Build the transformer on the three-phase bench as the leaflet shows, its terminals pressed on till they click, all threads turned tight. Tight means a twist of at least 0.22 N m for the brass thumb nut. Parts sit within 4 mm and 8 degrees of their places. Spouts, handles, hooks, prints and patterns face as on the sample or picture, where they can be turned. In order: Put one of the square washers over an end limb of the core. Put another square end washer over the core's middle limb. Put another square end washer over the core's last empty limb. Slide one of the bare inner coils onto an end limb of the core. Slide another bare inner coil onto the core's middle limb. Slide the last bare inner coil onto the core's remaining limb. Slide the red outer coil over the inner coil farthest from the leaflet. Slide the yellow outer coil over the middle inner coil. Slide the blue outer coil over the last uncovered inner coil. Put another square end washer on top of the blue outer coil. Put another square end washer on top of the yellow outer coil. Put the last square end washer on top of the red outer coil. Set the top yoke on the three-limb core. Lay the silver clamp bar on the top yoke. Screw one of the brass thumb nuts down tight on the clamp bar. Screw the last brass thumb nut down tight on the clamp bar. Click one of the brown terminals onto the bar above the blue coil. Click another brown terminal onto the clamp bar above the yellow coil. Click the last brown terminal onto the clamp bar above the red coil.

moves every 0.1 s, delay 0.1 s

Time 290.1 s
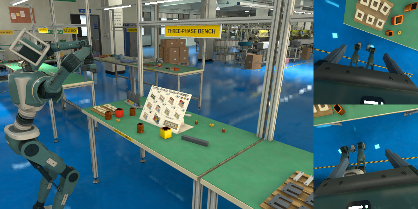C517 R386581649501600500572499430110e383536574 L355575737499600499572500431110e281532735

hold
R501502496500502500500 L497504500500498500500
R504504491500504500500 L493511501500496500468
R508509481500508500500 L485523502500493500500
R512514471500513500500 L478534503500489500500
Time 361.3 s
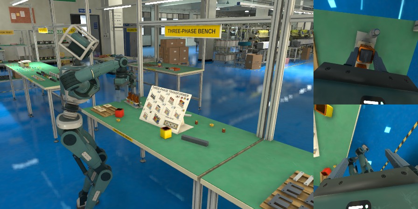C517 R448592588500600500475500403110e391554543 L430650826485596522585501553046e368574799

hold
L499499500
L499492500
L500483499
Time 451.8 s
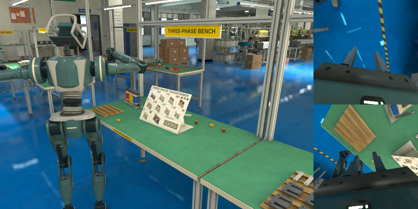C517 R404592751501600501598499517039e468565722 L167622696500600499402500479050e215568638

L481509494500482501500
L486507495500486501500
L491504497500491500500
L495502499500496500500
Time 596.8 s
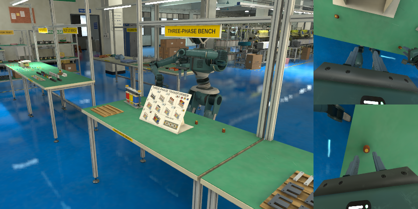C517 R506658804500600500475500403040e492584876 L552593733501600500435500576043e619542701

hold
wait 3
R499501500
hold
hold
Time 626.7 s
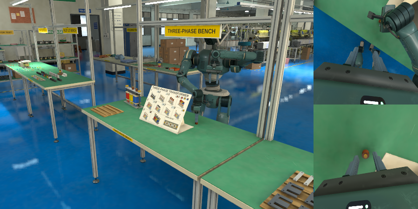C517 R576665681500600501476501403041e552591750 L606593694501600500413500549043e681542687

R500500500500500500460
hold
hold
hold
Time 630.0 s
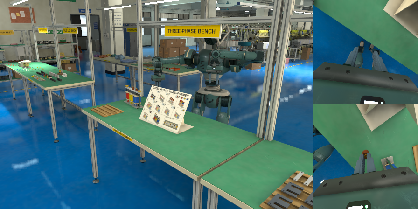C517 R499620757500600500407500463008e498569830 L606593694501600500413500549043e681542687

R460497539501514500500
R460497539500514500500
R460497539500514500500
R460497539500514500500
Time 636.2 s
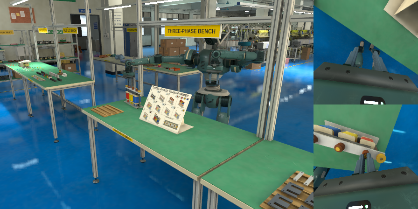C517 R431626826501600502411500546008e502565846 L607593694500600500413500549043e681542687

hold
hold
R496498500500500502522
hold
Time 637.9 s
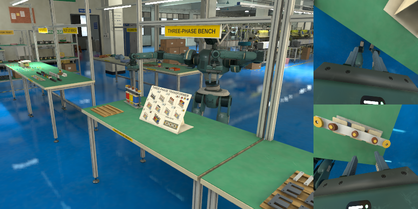C517 R444608825500600502411499546056e509556859 L606593694501600500413500549043e681542687

R525477499
R517484499e507498509
R508493500
hold
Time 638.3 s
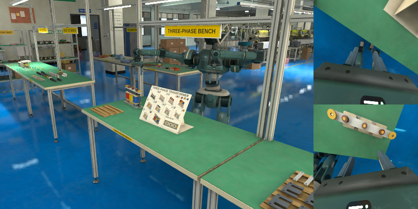C517 R453599824500600501411500546070e514552866 L606593694501600500413500549043e681542687

R500500500
hold
hold
hold
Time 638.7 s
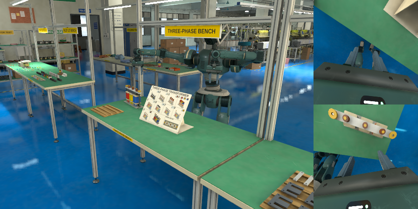C517 R453599824501600501411500546070e515552866 L606593694501600500413500549043e681542687

hold
hold
hold
hold
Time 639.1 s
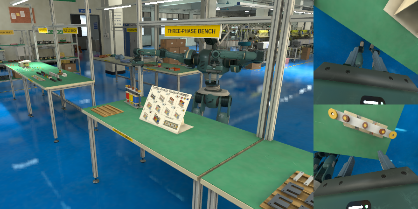C517 R453599824501600501411500546070e515552866 L606593694501600500413500549043e681542687

done
